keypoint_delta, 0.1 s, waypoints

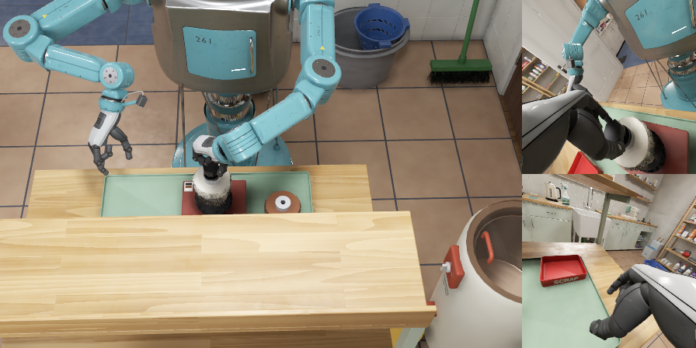R -352 1435 1028, 29 91 -31, -74 0 -68, 37, tips 15 11 124, 15 83 125, 6 44 74. L -108 1376 976, -1 100 1, 82 1 -57, 24, tips 15 -20 124, 15 -74 125, 6 -44 74. Base. Camera 1572, 1 82 57, 100 -1 0

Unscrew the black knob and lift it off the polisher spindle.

R500499500504500504497500497t499500500i500501500m500500501 L499500500506499515500500480t500502500i500505500m500500500 B500500500
